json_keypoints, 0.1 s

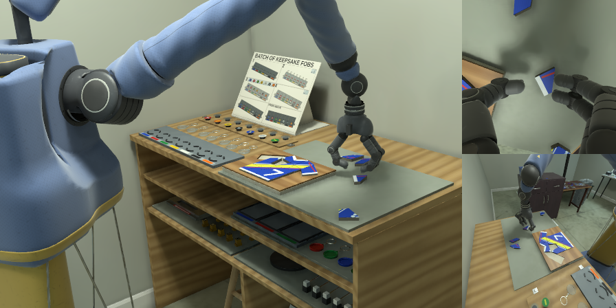R 554 -760 905, -1 -1 -100, -17 -98 2, 45, tips 0 -35 158, 15 33 160, -15 33 160. Base. Camera -1140 -1143 1579, 85 40 -33, 41 -91 -7
{"arm": {"points": [556.0, -758.2, 1025.0, 560.1, -727.9, 904.5, 548.8, -792.0, 905.6], "thumb": [0.0, -34.7, 158.3], "index": [15.2, 32.9, 160.1], "middle": [-15.2, 33.0, 160.1]}, "base": [0.0, 0.0, 0.000]}

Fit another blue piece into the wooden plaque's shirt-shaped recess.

{"arm": {"points": [554.8, -766.6, 1011.9, 558.4, -738.0, 890.9, 547.7, -802.5, 893.1], "thumb": [0.0, -34.6, 158.4], "index": [15.2, 33.0, 160.0], "middle": [-15.2, 33.2, 160.0]}}
